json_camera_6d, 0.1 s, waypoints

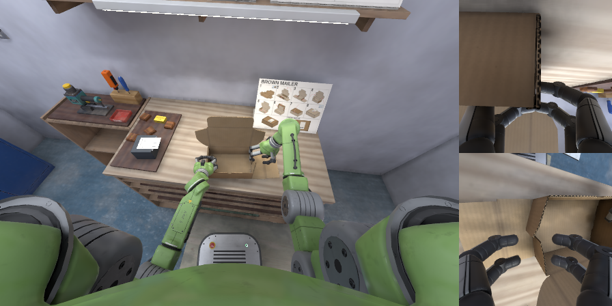R 148 33 812, -37 51 77, -93 -21 -31, 48, tips 19 -32 130, 18 32 130, -18 32 130, -18 -32 131. L -120 36 827, 2 -39 92, -100 -3 1, 5, tips 19 9 129, 18 -12 128, -18 -5 132, -18 5 133. Base. Head 0 57. Camera 775, 1 -55 -83
{"right": {"position": [0.148, 0.033, 0.812], "rotation": [-0.005, 0.831, -0.556, -0.928, -0.211, -0.306], "gripper": 0.048, "thumb": [0.019, -0.032, 0.130], "index": [0.018, 0.032, 0.130], "middle": [-0.018, 0.032, 0.130], "ring": [-0.018, -0.032, 0.131]}, "left": {"position": [-0.120, 0.036, 0.827], "rotation": [-0.019, 0.922, 0.387, -1.000, -0.025, 0.011], "gripper": 0.005, "thumb": [0.019, 0.009, 0.129], "index": [0.018, -0.012, 0.128], "middle": [-0.018, -0.005, 0.132], "ring": [-0.018, 0.005, 0.133]}, "base": [0.000, 0.000, 0.000], "head": [0.002, 0.995]}

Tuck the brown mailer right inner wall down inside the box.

{"right": {"position": [0.191, 0.036, 0.817], "rotation": [-0.012, 0.833, -0.553, -0.923, -0.221, -0.314], "gripper": 0.048, "thumb": [0.019, -0.032, 0.131], "index": [0.018, 0.031, 0.131], "middle": [-0.018, 0.032, 0.130], "ring": [-0.018, -0.032, 0.131]}, "left": {"position": [-0.119, 0.036, 0.829], "rotation": [-0.018, 0.923, 0.385, -1.000, -0.024, 0.011], "gripper": 0.000, "thumb": [0.019, 0.002, 0.125], "index": [0.018, -0.006, 0.125], "middle": [-0.018, 0.012, 0.121], "ring": [-0.018, -0.012, 0.121]}, "base": [0.001, 0.000, 0.001], "head": [0.001, 0.993]}
